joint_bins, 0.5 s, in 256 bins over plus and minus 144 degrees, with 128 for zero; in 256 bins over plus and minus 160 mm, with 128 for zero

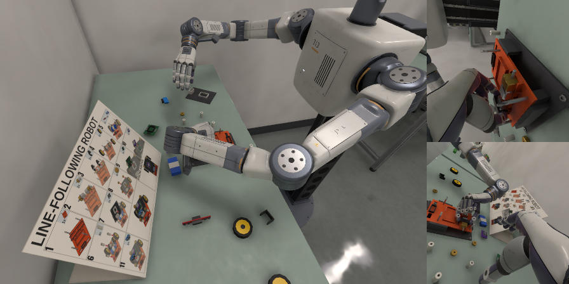R joints 49 59 -42 103 108 -58 -41, 535 -197 189, 13 32 -94, 35 87 34, 96, tips 15 -12 123, 21 106 124, 4 106 125, -13 107 122, -28 104 102. L joints 67 17 -78 59 125 -90 -159, 523 -18 55, 1 -72 -69, 100 1 0, 19, tips 12 -23 124, 14 -69 125, 6 -45 63, -10 -43 56, -22 -42 51. Torso joints 721. Base. Camera 646 549 657, -20 -65 -73, -97 25 4

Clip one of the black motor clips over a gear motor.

128 128 128 128 128 128 128 255 128 128 128 128 128 128 128 128 128 128 128 128 128 128 128 128 129 129 130 128 128 130 11 128 128 128 128 128 128 128 128 128 128 128 128 128 128 128 128 128 128 128
